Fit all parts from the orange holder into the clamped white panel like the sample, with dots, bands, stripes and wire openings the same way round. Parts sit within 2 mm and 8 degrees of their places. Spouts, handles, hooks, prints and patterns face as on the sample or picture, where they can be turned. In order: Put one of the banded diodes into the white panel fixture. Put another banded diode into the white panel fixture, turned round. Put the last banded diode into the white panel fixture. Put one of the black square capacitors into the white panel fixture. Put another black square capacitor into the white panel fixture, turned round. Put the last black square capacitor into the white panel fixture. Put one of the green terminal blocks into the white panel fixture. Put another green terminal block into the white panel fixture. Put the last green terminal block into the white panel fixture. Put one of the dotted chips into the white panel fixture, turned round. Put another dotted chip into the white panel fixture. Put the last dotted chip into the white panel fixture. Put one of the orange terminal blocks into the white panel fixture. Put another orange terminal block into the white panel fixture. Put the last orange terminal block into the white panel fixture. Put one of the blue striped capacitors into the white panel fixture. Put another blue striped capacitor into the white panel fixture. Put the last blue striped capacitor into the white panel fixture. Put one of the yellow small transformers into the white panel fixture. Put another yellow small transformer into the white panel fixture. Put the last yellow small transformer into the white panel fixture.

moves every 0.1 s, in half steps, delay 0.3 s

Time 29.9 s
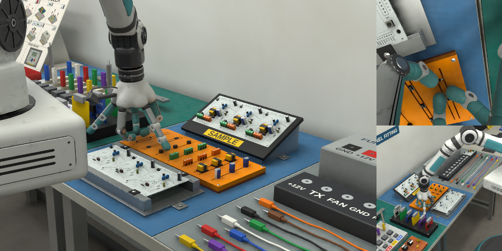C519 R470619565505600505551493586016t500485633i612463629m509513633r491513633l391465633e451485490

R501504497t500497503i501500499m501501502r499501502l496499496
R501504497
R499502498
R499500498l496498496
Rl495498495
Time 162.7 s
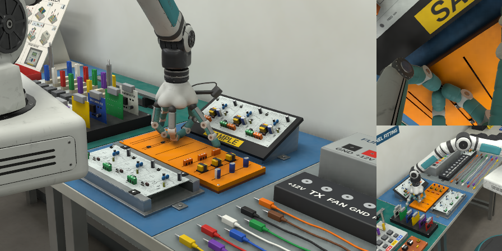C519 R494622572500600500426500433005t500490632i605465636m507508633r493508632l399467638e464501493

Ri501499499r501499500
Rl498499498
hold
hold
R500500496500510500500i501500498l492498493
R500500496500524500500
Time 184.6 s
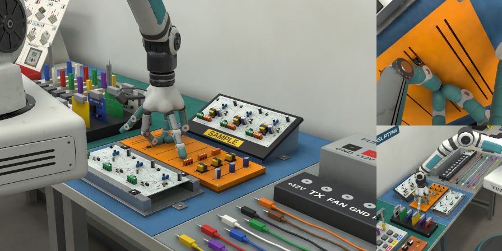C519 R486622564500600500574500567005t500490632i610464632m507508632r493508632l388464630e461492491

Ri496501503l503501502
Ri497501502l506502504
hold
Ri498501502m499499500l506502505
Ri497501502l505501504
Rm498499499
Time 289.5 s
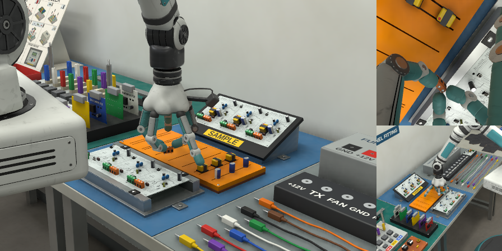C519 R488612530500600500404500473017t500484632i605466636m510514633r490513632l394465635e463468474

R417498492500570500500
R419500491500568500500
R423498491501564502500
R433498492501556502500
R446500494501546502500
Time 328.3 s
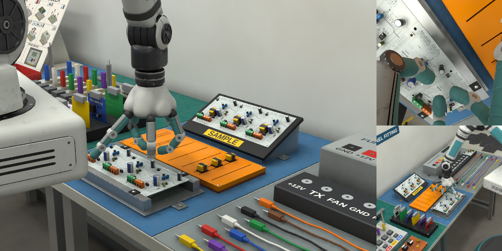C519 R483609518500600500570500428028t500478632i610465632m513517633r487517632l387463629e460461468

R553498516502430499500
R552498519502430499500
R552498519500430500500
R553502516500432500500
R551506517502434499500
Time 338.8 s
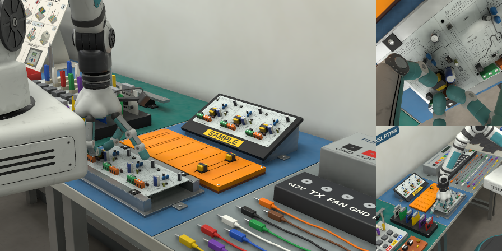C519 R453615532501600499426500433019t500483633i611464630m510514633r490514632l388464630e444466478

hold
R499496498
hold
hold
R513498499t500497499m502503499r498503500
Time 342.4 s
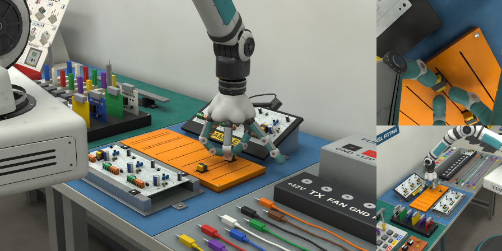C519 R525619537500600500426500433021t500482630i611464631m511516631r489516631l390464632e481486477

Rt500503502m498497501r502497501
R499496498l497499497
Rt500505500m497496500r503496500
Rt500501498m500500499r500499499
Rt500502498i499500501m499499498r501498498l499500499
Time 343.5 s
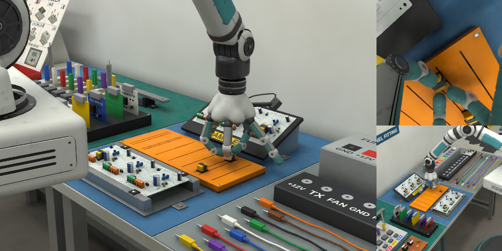C519 R524619537500600500426500433019t500483633i609464633m510514632r490514633l393465634e481486477

Ri498501502
R501494497i497501503l502501501
R501490497l502500501
R499486498i501500499
R499486498l503501502
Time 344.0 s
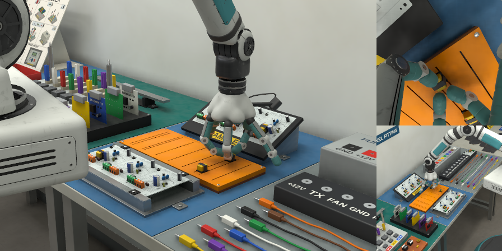C519 R525619537500600500426500433019t500484633i605466636m510515633r490515633l393466635e481486477

hold
hold
hold
R489490488
R475482477
R462472466
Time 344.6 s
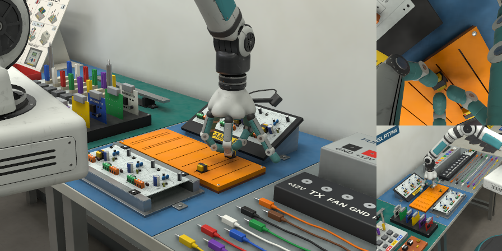C519 R525617537500600500426500433019t500483633i602467638m510514633r490514633l398467638e480484476

R450470457
R437474446
R426482436498498501500
R422490432
R421494430497500499500
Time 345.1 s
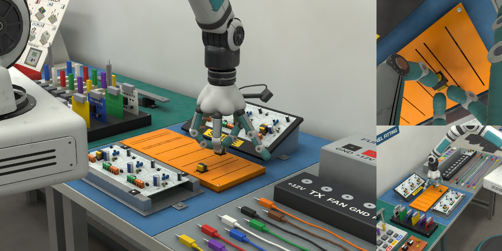C519 R517612531501600500426501433019t500483633i602467638m510514633r490514633l398467638e476475473

R421498430
R422498432
R431500440
R443500449
R460506463
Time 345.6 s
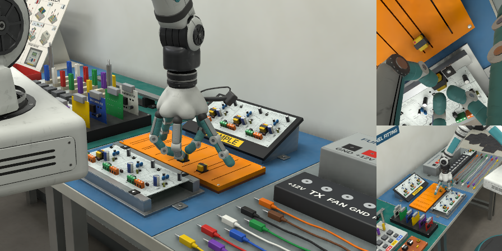C519 R493610511501600499426500433019t500483633i602467638m510514633r490514633l398467638e464460464

R474512475500498500500
R486516487
R494516494498500501500
hold
R501500497500500500500
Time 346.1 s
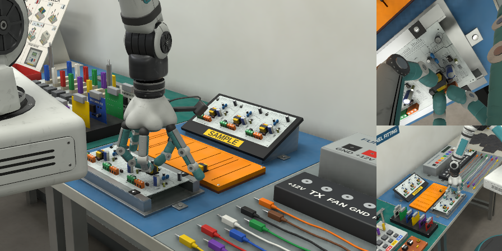C519 R482611501501600499426500432019t500483633i602467638m510514633r490514633l398467638e460457462

R501498497
hold
hold
R499502498
R498506497
hold
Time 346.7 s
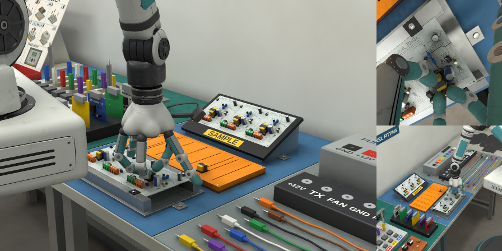C519 R481614501501600498426500432019t500483633i602467638m510514633r490514633l398467638e461458464

hold
hold
R499502498
R499504498
hold
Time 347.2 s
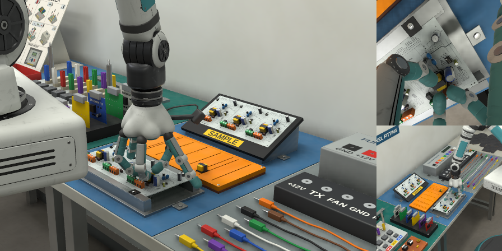C519 R481615501501600498427500432019t500483633i602467638m510514633r490514633l398467638e461459465

hold
Rr501498499
Rt500501500i501500499m499500500r500499500
Rt500499500i501500500m500501500r500501500
Rm501501500
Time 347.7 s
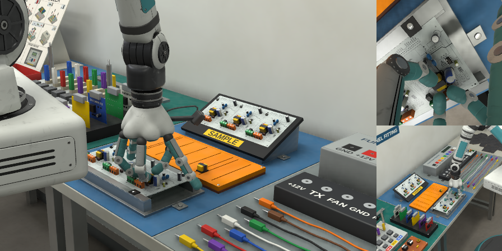C519 R481615501501600498427500432019t500483633i602467638m511514633r490514633l398467638e461459465

Rt500498500r499501500
Rt500497500i503499497m501501500l497499498
Rt500498500i507498495l493498495
R501492497i508497493l491497493
R501484497t500500499i508497494l492497494
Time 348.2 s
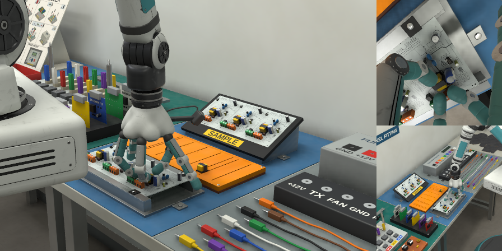C519 R481615501501600498427500432021t500482633i602467638m511515633r490515633l398467638e461459465

R498476497i505498495r500500499
R498474497i503499497l497499497
R499482498
Ri504499496l497499497
Ri504499496
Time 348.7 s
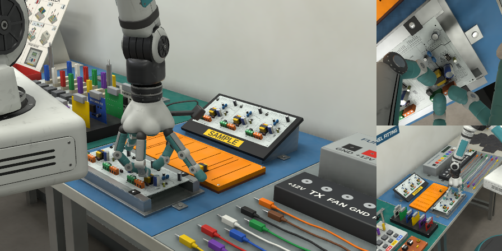C519 R481612501501600498426500432022t500481632i611464631m512516633r489515633l389464631e460457463

hold
R502498499t500498500m501501499r498502500
R513498506t500497500m501502499
R526498517m501502500
R541498532
R554498543503500501500
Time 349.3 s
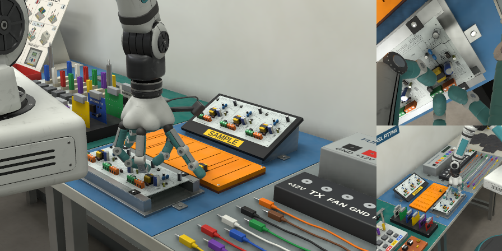C519 R481610501501600498427500432023t500481632i610465632m512516633r489516632l388464630e460456462

R567498552503502501500
R574500557
R570504554
R558506545503500501500
R538512529
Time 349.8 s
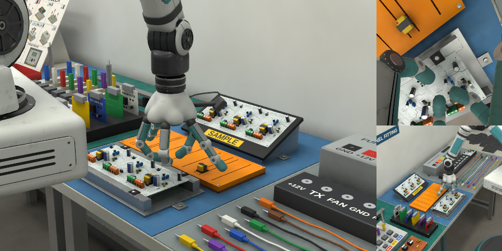C519 R496610513500600499426500433028t500478632i610465632m513518633r488517632l388464630e468463467

R522518515
R510512506
hold
R499498498
hold
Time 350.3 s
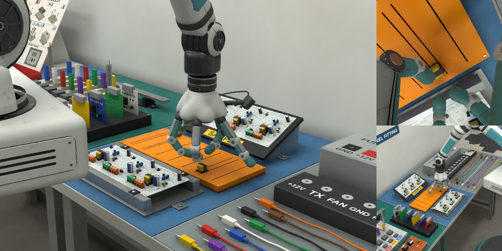C519 R508614522500600500426500433028t500478632i610465632m513518633r488517632l388464630e473470470

hold
R499508498t500501500m500499500l499500499
R498518497t500503498i502499498m498497498r502498498l500501500
R499520498t500501500i503499497m499499500r501499500l499500499
R499516498t500502499m499498499r501498499
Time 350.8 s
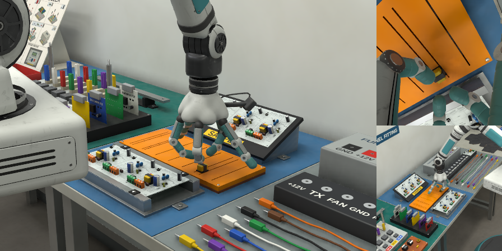C519 R508615523500600500426500433027t500478632i610465632m513518633r488517632l388464630e473471471

R499508498t500505498i501499499m498497498r502496498l500499500
Rt500500501i504499496m500500501r500500501l497499497
hold
Ri504499496l497499497
Rt500501501i503499497m499499501r500499501
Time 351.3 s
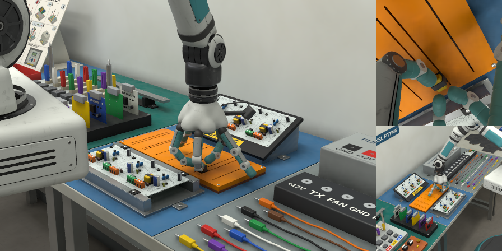C519 R508619523500600500426500433020t500482631i609465633m511515631r489515631l390464632e474474473

Rt500505500m497496500r503496500
hold
Rt500505500m497495500r503496500
Rt500501499i502499498m499498498r501499499
Rt500502498i500499500m499497497r501498498l501500500
Ri498500501r501498497l502501501
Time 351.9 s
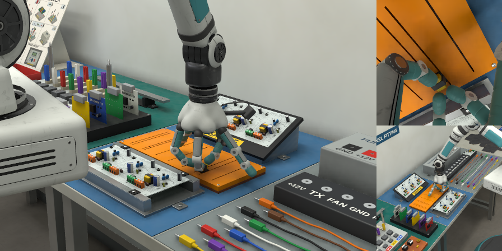C519 R508619523500600500426500433018t500483633i610465632m510514634r490514634l390464632e474474472

Ri498501502m499498498l502501502
Ri498501502
Ri496501503l499500499
Ri498501502
hold
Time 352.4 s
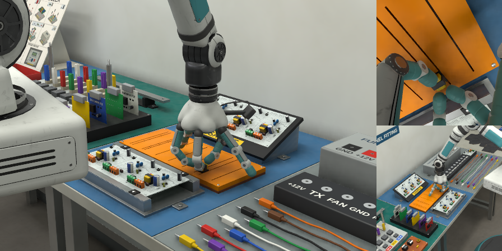C519 R508619523500600500426500433018t500483633i608465633m510514633r490514633l394466635e474474472

Ri499500501r500498498l502500501
R498494497i500499500l503501502
R498490497l504501503
R501486497
R501486497
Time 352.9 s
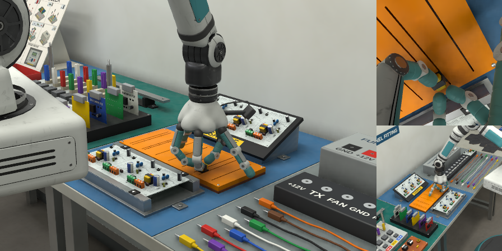C519 R508619523500600500426500433018t500483633i606466635m510514633r490514633l394466635e474473472

hold
hold
hold
Ri501500499r502499499l499500499
hold
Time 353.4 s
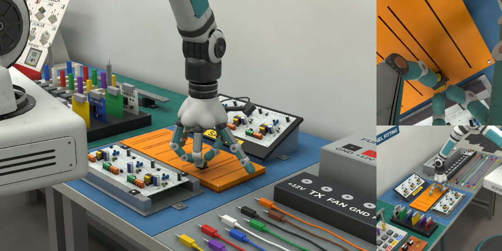C519 R508617522500600500426500433018t500483633i606465635m510514633r489514632l398467638e474472471

hold
Ri501500499
Ri501500499r501498500
Ri501500499l499499499
Ri501500499
hold
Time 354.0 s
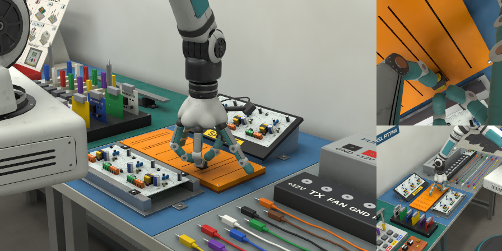C519 R508617522500600500426500433018t500483633i604466637m510514633r490514632l397467637e474472472

hold
R489488497i506498496l492498493
R479476496
R468464493
R457458490i505498495
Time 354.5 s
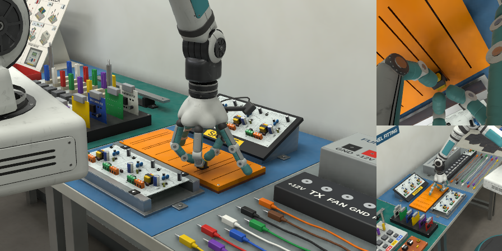C519 R508616522500600500426500433018t500483633i600467639m510514633r490514633l396466636e474472472

R440460488i505499495
R426466487497500499500i505499495
R413480485
R408492484
R409498483
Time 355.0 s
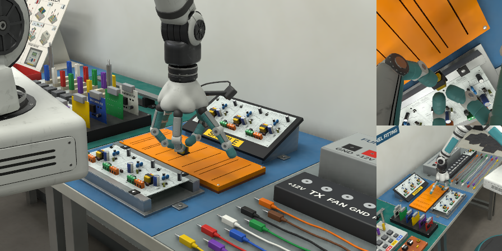C519 R496607521500600500426500433018t500483633i608465633m510514633r490514633l388464629e466464468

R415500484500500500500
R432512486
R453522490
R474528494498500501500
R489526497
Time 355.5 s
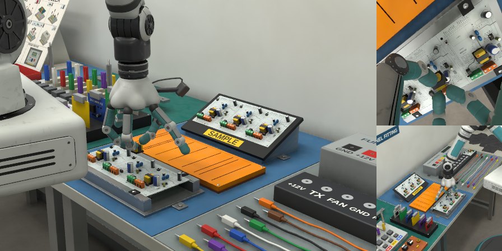C519 R472606517502600499426501433018t500483633i611464630m510514633r490514633l388464629e454457466

R498520497
R501514497
hold
R499500498
hold
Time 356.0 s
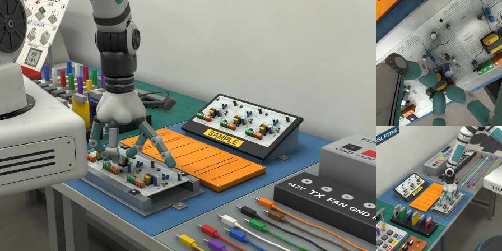C519 R467613516501600498426500433018t500483633i611464630m510514633r490514633l388464629e452461471

hold
hold
R501502497
R499506498
hold
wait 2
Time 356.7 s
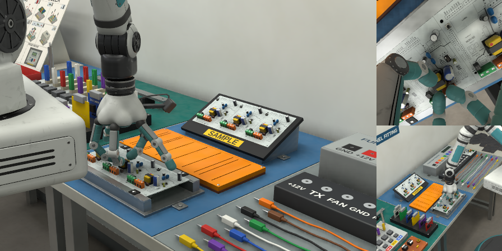C519 R467614516501600498426500433018t500483633i611464630m510514633r490514633l388464629e452461471

R501500497
R499504498
hold
hold
hold
Rt500501499m499499499r501499499
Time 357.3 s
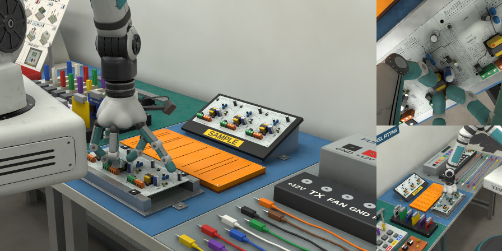C519 R467615516501600498426500433018t500483633i611464630m510514633r490514633l388464629e452462472

Rt500500501m499500500r500499500
Rt500499500m500501500r500501500
Rm501501500r499501500
Rt500498500m501501500r499502500
Rm501501500
R501494497i501500500
R501488497i501499499l499500500
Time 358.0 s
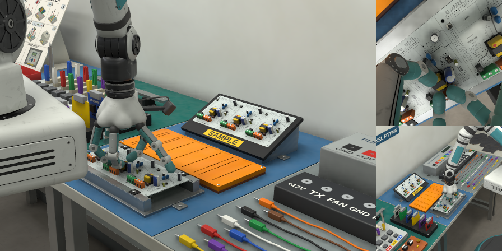C519 R467615517501600498426500433019t500482633i611464630m510514633r490514633l388464629e452462472

R498480497r500500499
R498474497m500500499
R498478497i501500499
R501490497i501500500
hold
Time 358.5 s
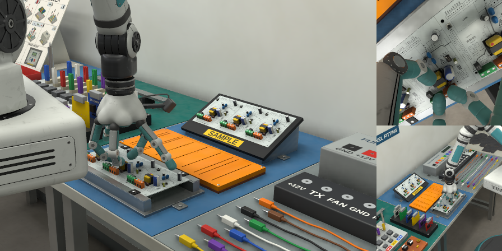C519 R467613517501600498426500433022t500481633i612464630m511515633r489515633l387464629e452461471

hold
hold
R499484498t500497499m502503500r498503500
R503468498t500493499m504506500r496506500
R518460499t500490500m506508500r494508500
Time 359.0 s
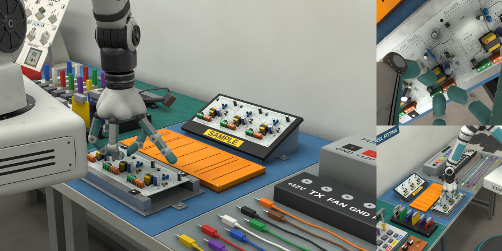C519 R467611517501600498426500433022t500481633i613463629m511515632r489515632l387464629e451459469

R534456503t500489502m507510502r493509502
R554460506503500501500t500489506m507510506r493510506
R568466507t500490508m507509509r493509509
R569472509t500490511m505507510r495507510
R560476507501500502500t500490508m507510509r493510509
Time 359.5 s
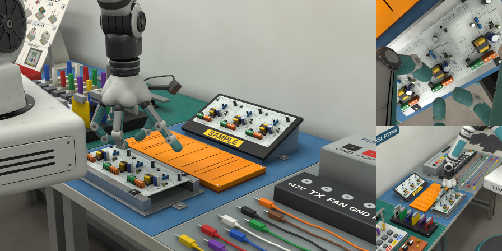C519 R471603517501600498426500433040t500471633i613463629m516522633r484522633l387464629e452455464

R544480505t500490505m507510506r493510506
R532484503t500489502m508511503r492511503
R516492500t500489501m507510501r493510501
Rt500488500m507510500r493510500
Rt500487500m507510500r493510500
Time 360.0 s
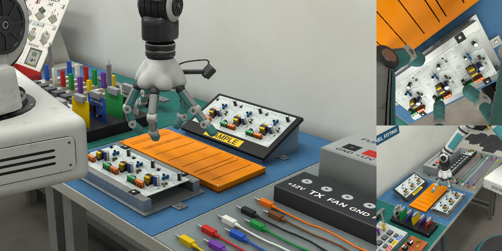C519 R487596520500600500426500433074t500456645i613463629m526536646r474536646l387464629e458455461

Rt500487500m507510500r493510500
hold
Rm503504500
hold
Rr499501500
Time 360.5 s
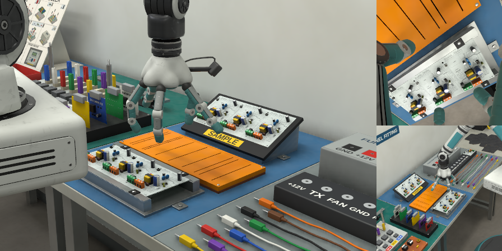C519 R490595520500600500426500433109t500437646i613463629m537551647r463551647l387464629e459455461

hold
hold
hold
hold
hold
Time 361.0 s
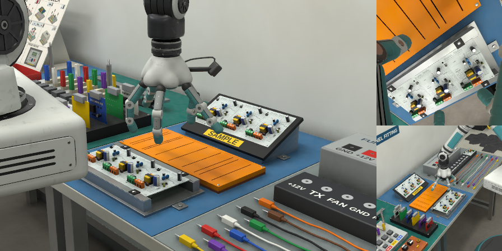C519 R490595520500600500426500433119t500433646i613463629m539555647r460555647l387464629e459455461

hold
hold
hold
hold
hold
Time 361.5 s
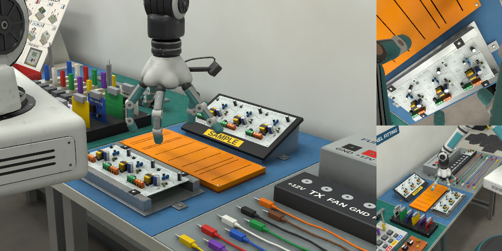C519 R490595520500600500426500433119t500432646i613463629m539555647r460555647l387464629e459455461

done
